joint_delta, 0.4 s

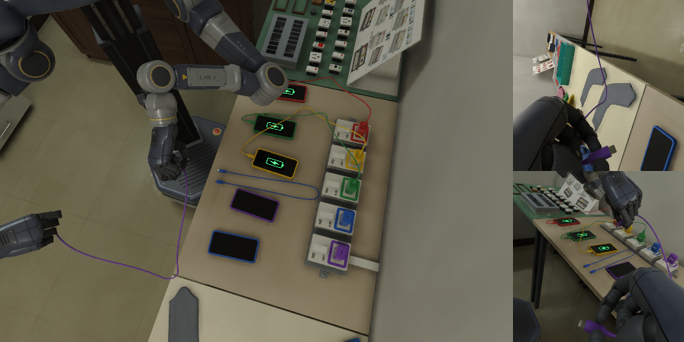R joints 63 84 -80 63 131 -106 -68, 428 -320 250, -34 20 -92, 12 98 17, 1, tips 17 35 107, 19 58 107, 7 46 62, -10 43 55, -22 42 51. L joints 19 63 -69 119 28 -94 5, 459 12 255, 50 29 -82, -52 85 -2, 1, tips 19 -35 106, 19 -56 108, 7 -46 63, -11 -44 55, -22 -42 50. Torso joints 578. Base. Camera 779 92 920, -34 12 -93, 43 90 -4

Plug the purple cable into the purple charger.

R442457484523480593526499t502511495i502490493m500500500r500500499l500500500 L628468441440432641397499t502483491i504515490m500500500r500500500l500500500 B500500500
